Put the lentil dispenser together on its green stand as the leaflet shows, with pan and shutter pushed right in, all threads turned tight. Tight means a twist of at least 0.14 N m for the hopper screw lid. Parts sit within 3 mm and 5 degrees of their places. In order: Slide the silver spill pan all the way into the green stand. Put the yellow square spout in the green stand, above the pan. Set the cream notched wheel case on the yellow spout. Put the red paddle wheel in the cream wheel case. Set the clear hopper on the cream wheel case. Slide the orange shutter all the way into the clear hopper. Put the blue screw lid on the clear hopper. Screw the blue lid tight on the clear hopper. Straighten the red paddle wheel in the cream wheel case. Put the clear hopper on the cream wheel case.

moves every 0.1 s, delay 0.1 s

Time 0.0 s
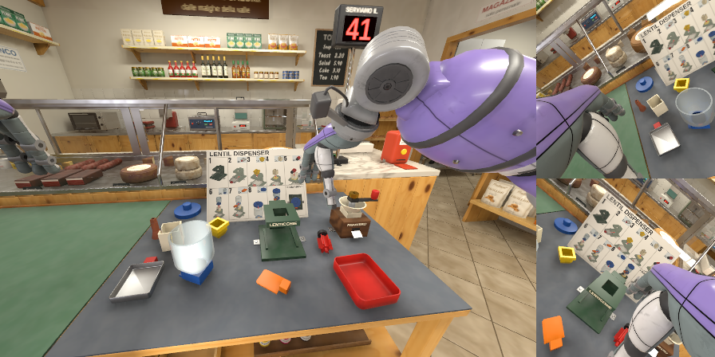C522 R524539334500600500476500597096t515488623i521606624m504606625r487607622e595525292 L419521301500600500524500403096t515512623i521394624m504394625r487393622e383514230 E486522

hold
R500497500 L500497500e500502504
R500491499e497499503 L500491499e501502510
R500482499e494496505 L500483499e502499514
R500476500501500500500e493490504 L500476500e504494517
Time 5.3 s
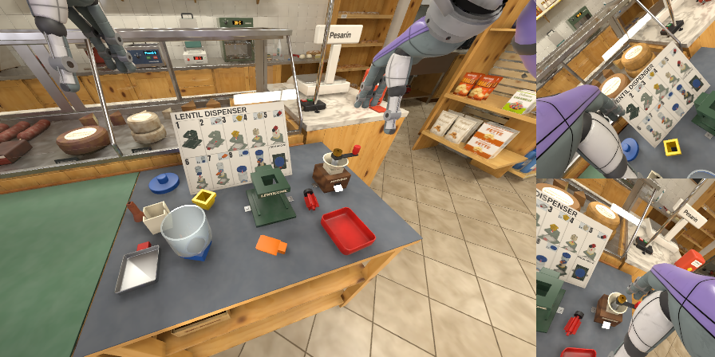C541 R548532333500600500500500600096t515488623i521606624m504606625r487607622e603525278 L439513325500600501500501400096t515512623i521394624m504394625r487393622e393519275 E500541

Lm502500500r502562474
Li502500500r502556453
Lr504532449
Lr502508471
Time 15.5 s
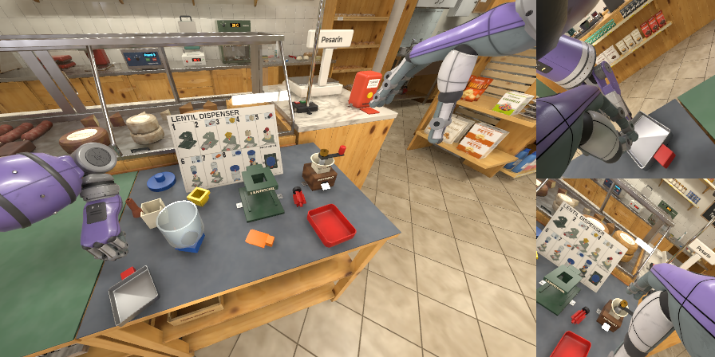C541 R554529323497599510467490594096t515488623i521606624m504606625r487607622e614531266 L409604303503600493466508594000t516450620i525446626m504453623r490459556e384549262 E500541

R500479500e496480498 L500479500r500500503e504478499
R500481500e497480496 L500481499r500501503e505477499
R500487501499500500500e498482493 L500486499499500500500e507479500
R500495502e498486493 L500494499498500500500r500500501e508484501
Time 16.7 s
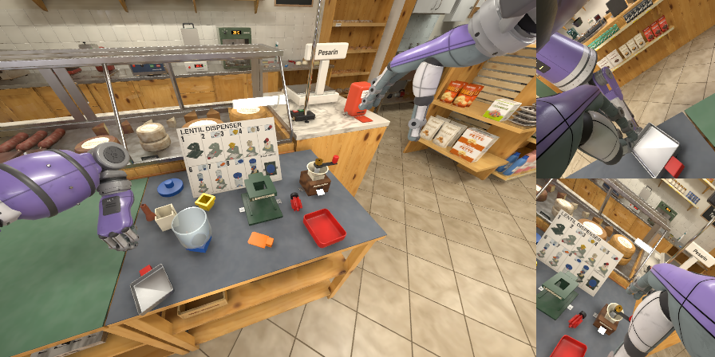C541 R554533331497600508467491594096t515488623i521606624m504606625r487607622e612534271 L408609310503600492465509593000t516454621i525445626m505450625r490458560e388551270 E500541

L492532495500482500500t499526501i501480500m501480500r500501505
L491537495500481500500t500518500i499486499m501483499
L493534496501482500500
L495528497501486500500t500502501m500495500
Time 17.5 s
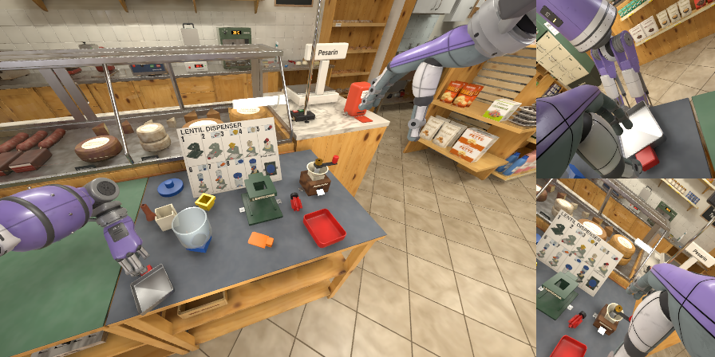C541 R554533331497600508467491594096t515488623i521606624m504606625r487607622e612534271 L404632308506600494433509574043t514482624i524425625m506424626r490460566e388558266 E500541

hold
Lm500501500
L500504499
L500513499
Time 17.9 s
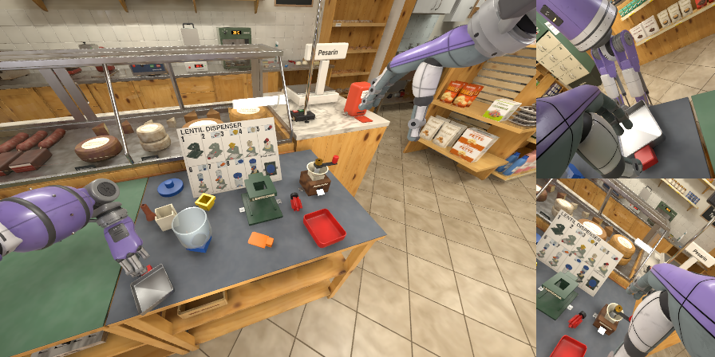C541 R554533331497600508467491594096t515488623i521606624m504606625r487607622e612534271 L404632308506600494433509573042t515482624i524425625m506425626r490460566e388558266 E500541

L500521499
L501522500
L500521500
L500517500
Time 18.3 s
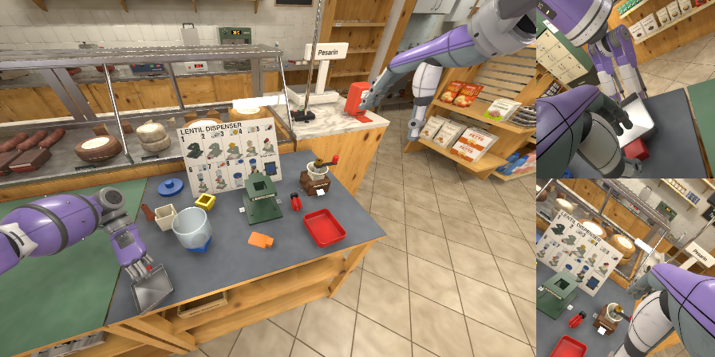C541 R554533331497600508467491594096t515488623i521606624m504606625r487607622e612534271 L404641307506600493433509573042t515482624i524425625m506425626r490460566e390562267 E500541

L500512500
hold
hold
hold
Lt500496500i499505500m500506500
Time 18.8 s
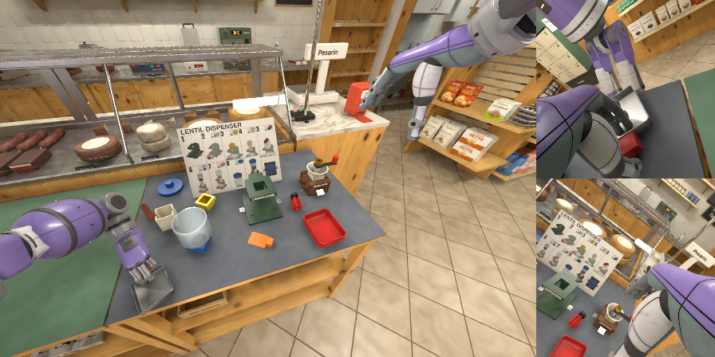C541 R554533331497600508467491594096t515488623i521606624m504606625r487607622e612534271 L404645307506600494433509573042t515481624i524425625m506425626r490460566e393564269 E500541

hold
Li500505500
Lt500496500i500505500m500506500
Lt500496500i500505500m500505500
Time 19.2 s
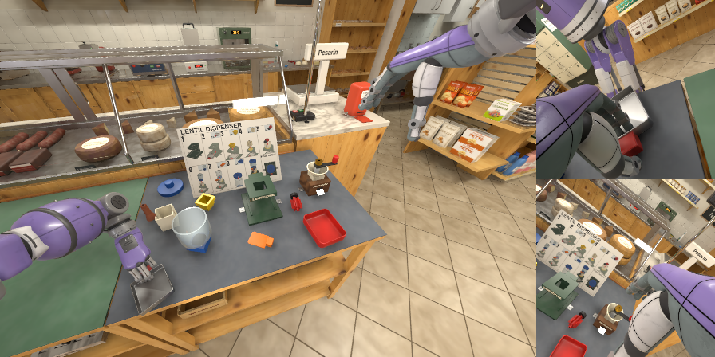C541 R554533331497600508467491594096t515488623i521606624m504606625r487607622e612534271 L404645307506600494433509574033t515479624i524430625m506431626r490460566e393564269 E500541

Lt500496500i500505500m500506500
Lt500496500i500505500m500501500
Lt500499500i500505500
Lt499500500i500505500
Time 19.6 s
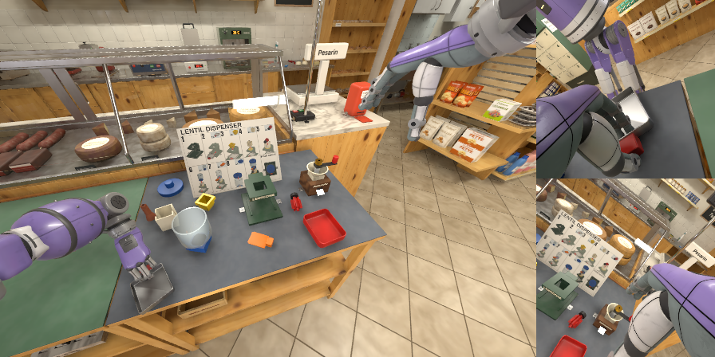C541 R554533331497600508467491594096t515488623i521606624m504606625r487607622e612534271 L404645307506600494433509573025t516475625i524436626m506435626r490460566e393564269 E500541

Lt500489498i499505499m500506498
Lt502476493i498510496m500512495r500500497
Lt504464486i497515493m499517492
L501495500t504466487m499515493r500500497
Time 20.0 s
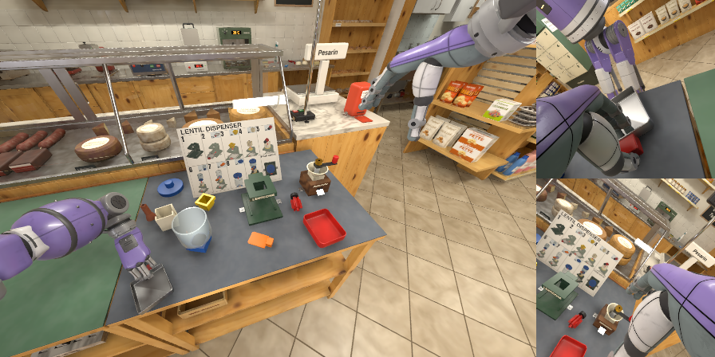C541 R554533331497600508467491594096t515488623i521606624m504606625r487607622e612534271 L404645307506600494433509573022t515474624i523437625m506437625r490460564e393564269 E500541

L503482499500499500500i498517494m499517493r500500497e489487494
L512476498501493501500e483483487
L528480494502483501500r500500497e480485478
L541487491502476500500
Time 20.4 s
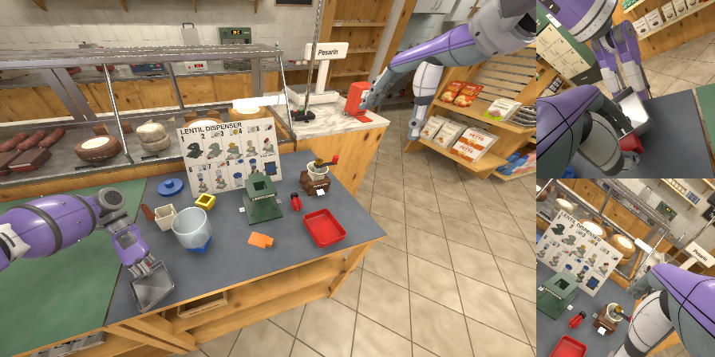C541 R554533331497600508467491594096t515488623i521606624m504606625r487607622e612534271 L408638307505600495427507568021t515473624i524437625m506437625r490460561e389560266 E500541

L546493490502473500500t504467487r500499497
L547496492502472500500
L546497493501472501500
L543497495501473501500r500499498
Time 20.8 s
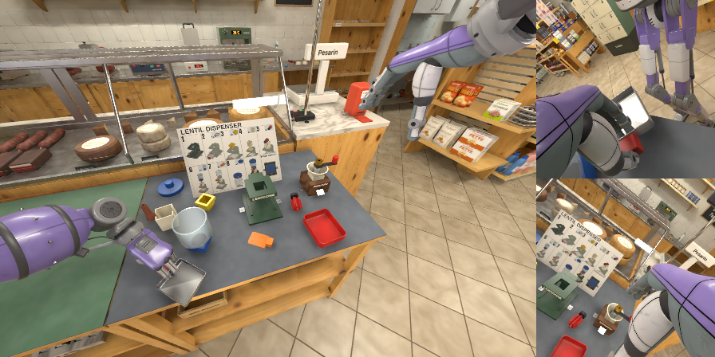C541 R554534332497600508467491594096t515488623i521606624m504606625r487607622e612534271 L428635303504600500406504535021t515473624i524437625m506437625r490459558e382556255 E500541

L542498498502473501500
L542498501502471501500
L539498504501472501500e500499502
L539498506501472502500
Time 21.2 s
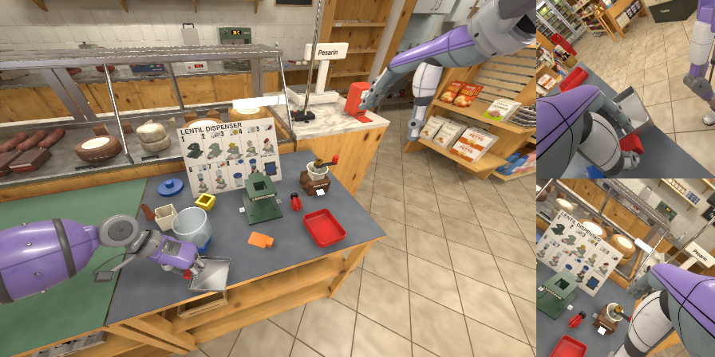C541 R554533331497600508467491594096t515488623i521606624m504606625r487607622e612534271 L445634303500600503400500495021t515473624i524437625m506437625r490458556e380555251 E500541

L538497509501473502500
L536497510501473501500
L536497511501472501500
L534498514500472502500
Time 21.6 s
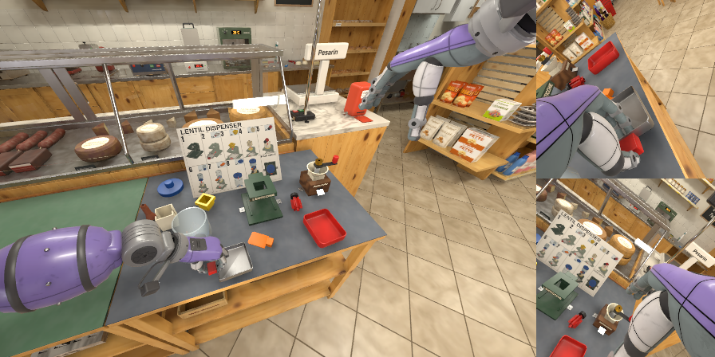C541 R554533331497600508467491594096t515488623i521606624m504606625r487607622e612534271 L461633306496600503410497456021t515473624i524437625m506437625r490458556e382558255 E500541

L534498517500472502500
L533497518500471502500
R500500500 L531497519500471502500
L530498521500471502500
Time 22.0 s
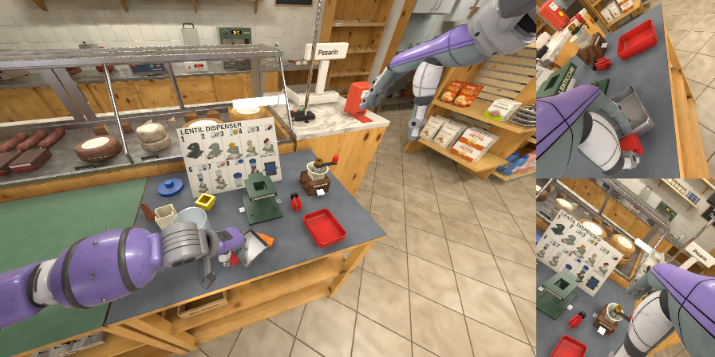C541 R554533331497600508467491594096t515488623i521606624m504606625r487607622e612534271 L475632313492600500436495424021t515473624i524437625m506437625r490458556e393572262 E500541

L528498524499472503500
L527498526499473503500
L526498528499473502500
L524498530498473502500
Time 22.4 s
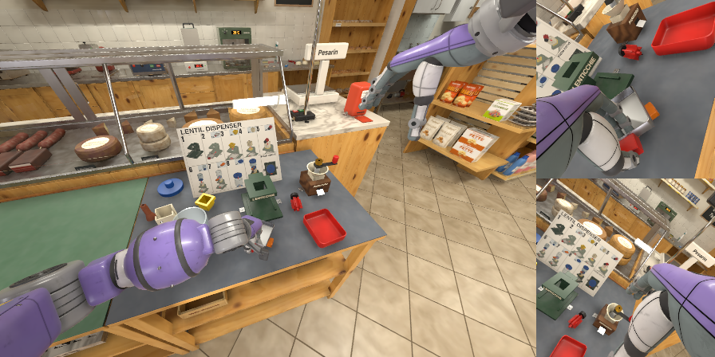C541 R554533331497600508467491594096t515488623i521606624m504606625r487607622e612534271 L487631323490599494472492404021t515473624i524437625m506437625r490458556e412584272 E500541

L523498532498473502500
L521499532498474501500
L518500531499476501500
L513501527499482501500
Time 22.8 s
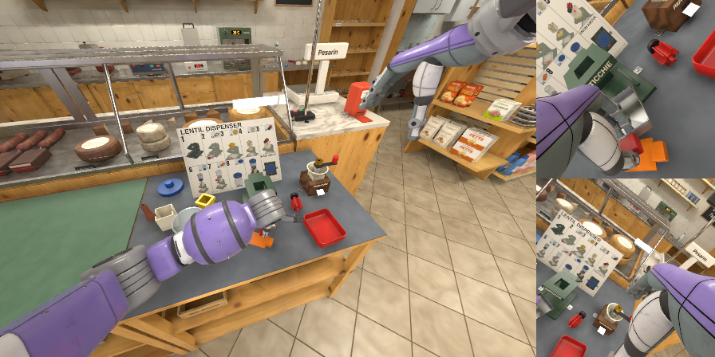C541 R554533331497600508467491594096t515488623i521606624m504606625r487607622e611534271 L497630337492599487511488401021t515473624i524437625m506437625r490458556e435587281 E500541

L509502522500487501500
L504502514500493500500
L501501507500497500500
L500500502
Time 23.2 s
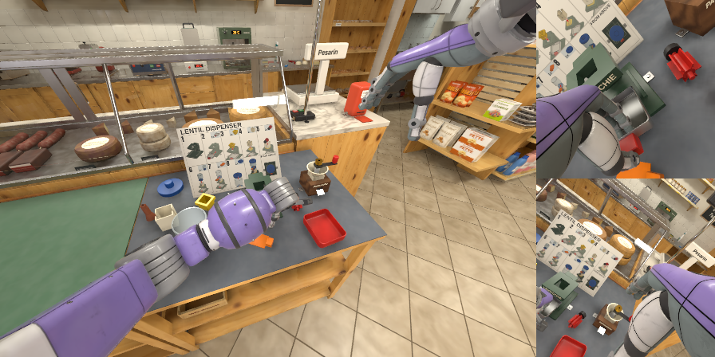C541 R554533331497600508467491594096t515488623i521606624m504606625r487607622e611534271 L500631345494599485528487405021t515473624i524437625m506437625r490458556e447585285 E500541

L500500500501500500500
hold
L500502500501500501500t505467487m499517492r499499500
L500506502502501502500
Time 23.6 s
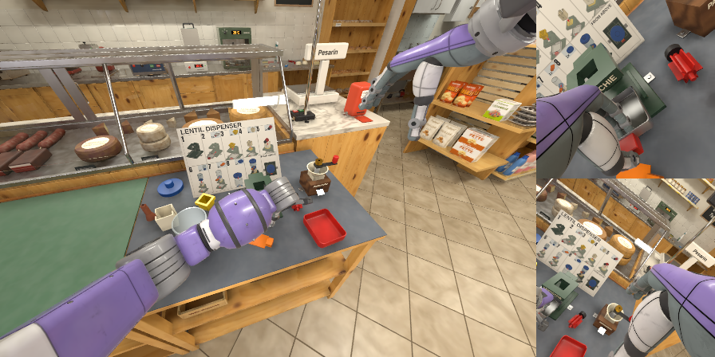C541 R554533331497600508467491594096t515488623i521606624m504606625r487607622e612534271 L500631345494599485528488405021t515473624i524437625m506437625r490458556e448585285 E500541

L500508503503501502500
L500508503
L501505502
L502503501
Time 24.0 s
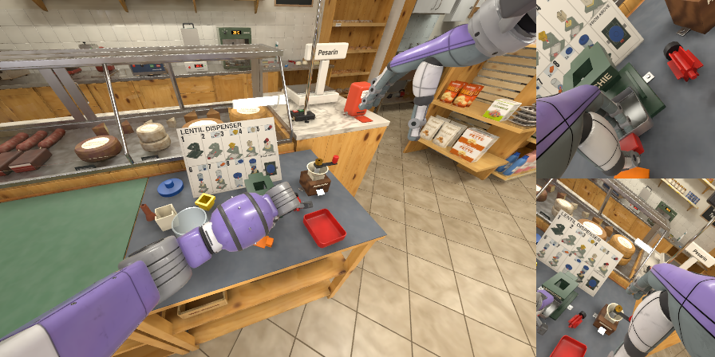C541 R554533331497600508467491594096t515488623i521606624m504606625r487607622e612534271 L500635346492599488528491404021t516473624i524437625m507437625r489457556e448585285 E500541

L502501501501500500500
L502500501
L501501501502500498500
L500502501503499495500
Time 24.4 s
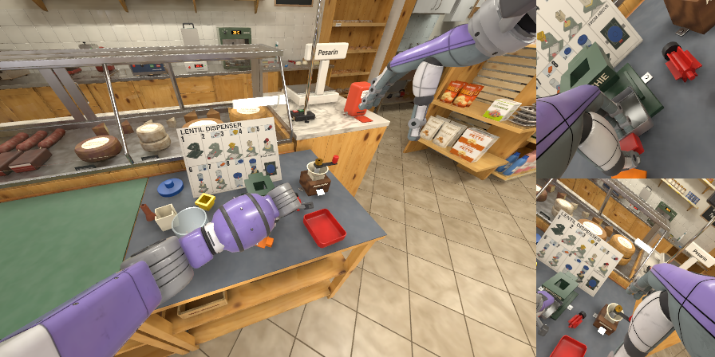C541 R554533331497600508467491594096t515488623i521606624m504606625r487607622e612534271 L501635347492599489528491404021t516473624i524437625m507437625r489457556e449585284 E500541

L497503501504498494500e489503496
L496504502505499495500
L497506505506500498500
L496510508509500501500
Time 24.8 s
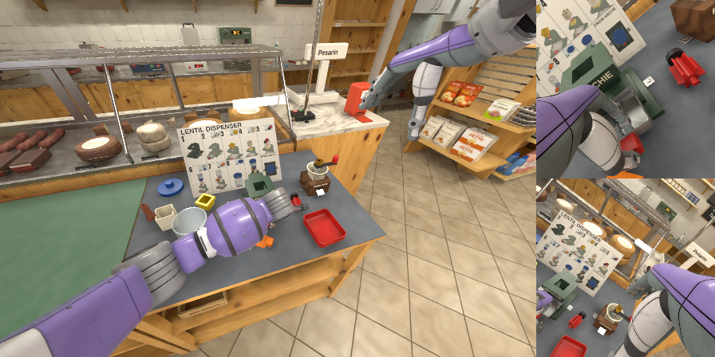C541 R554533331497600508467491594096t515488623i521606624m504606625r487607622e612534271 L500637348499600495529495404021t517473624i524437625m507437625r489457556e446587283 E500541

L496511510511500503500
L496511509510500503500
L497507507507500502500
L499503504504500501500
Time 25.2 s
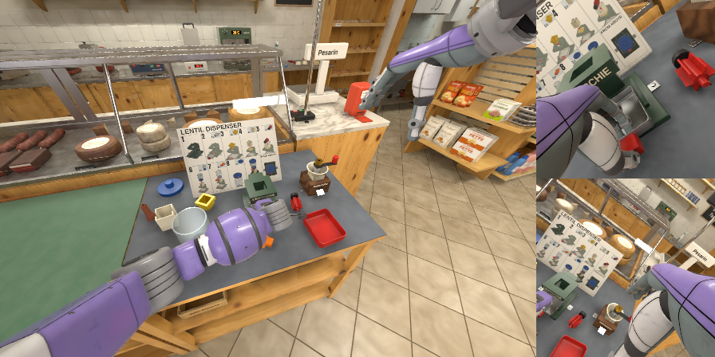C541 R554533331497600508467491594096t515488623i521606624m504606625r487607622e612534271 L498642352496600509529510405021t517473624i524437625m507437625r489457556e445589281 E500541

hold
L500501500
hold
Lt501481494i498509497m499509496
Lt500498500i500501500m500501500
Lt500501500i500499500m500499500
Lt500501500i500498500m500499500
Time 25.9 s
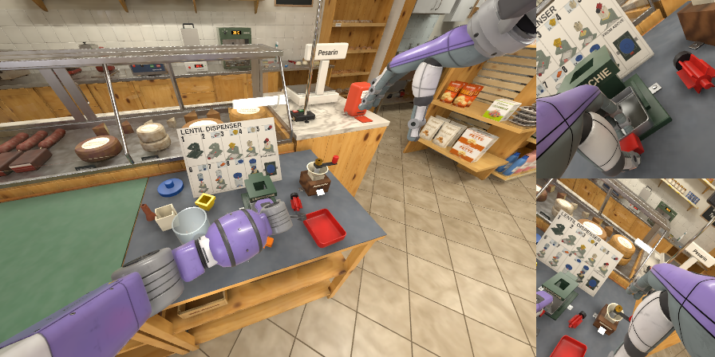C541 R554533331497600508467491594096t515488623i521606624m504606625r487607622e612534271 L498642353495599511528512405023t516475625i524437626m506437626r489457556e445589281 E500541

Lt500501500i500498500m500498500
Lt500502500i500498500m500498500
Lt500505500i500493500m500492500r500501503
Lt499504500i500492500m500491500r501502506
Lt499501500i500492500r501503507
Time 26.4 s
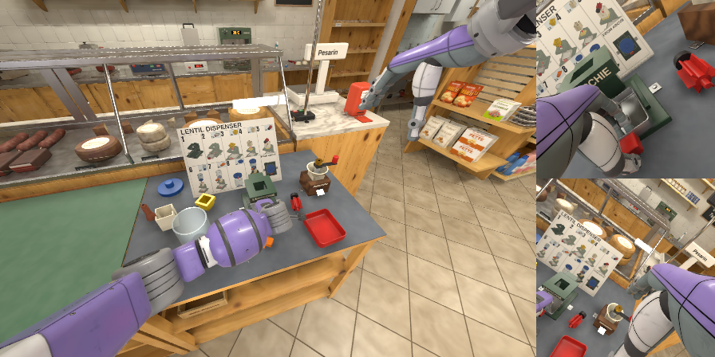C541 R554533331497600508467491594096t515488623i521606624m504606625r487607622e612534271 L498642353495599511528512405029t516477625i524434625m506433625r489457556e445589281 E500541

Li499495500m500498500r501502506
L500495500500499500500t499498500m500502500r500501504
L501484498i500502500r500500503
L504480491499495500500
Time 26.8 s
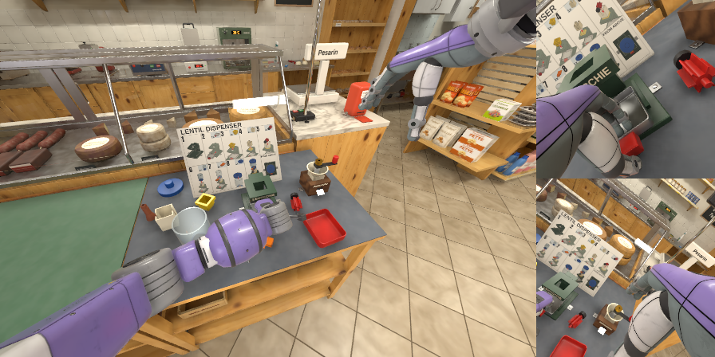C541 R554533331497600508467491594096t515488623i521606624m504606625r487607622e612534271 L498641353495599511529512405038t515479625i523425625m506427625r490460564e445589281 E500541

L509489478499488499500i500503500
L514500469499484498500e517509492
L513507469499484499500i500501500
L508511482499488499500
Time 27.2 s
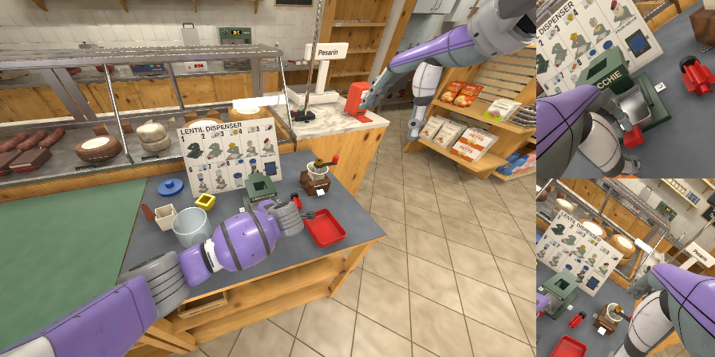C541 R554533331497600508467491594096t515488623i521606624m504606625r487607622e612534271 L502637345496599509543510410035t515478625i523428625m506429625r490460566e449591279 E500541

L502515499
L495513514500498500500
L492507523
L492502524m500499500
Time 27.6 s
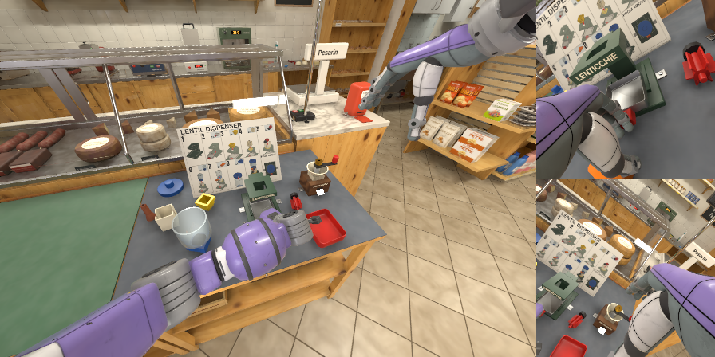C541 R554533331497600508467491594096t515488623i521606624m504606625r487607622e612534271 L503642343496600508553509416034t515478625i524429625m506430625r490460566e454592277 E500541

L494502519
L496502512
L498503506i500499500m500498501
L499503502
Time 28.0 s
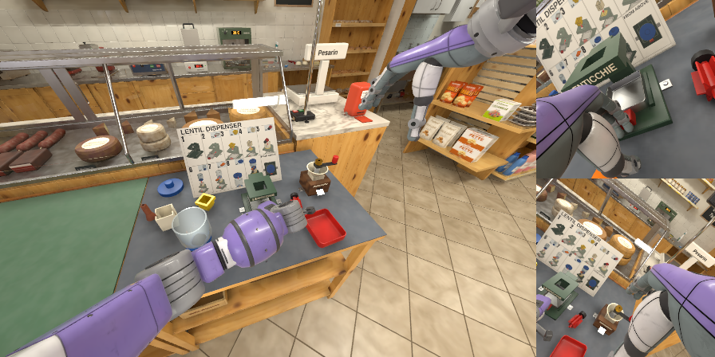C541 R554533331497600508467491594096t515488623i521606624m504606625r487607622e612534271 L500641351495600509553510416033t515478625i524430625m506430625r490460566e455590280 E500541

hold
Li501497500m500496501
L500499497t500504499i501492500m500491501
L502490489t500510500i501485500m500483501
L499475486499503500500t500515500i500482500m500480500e484499501
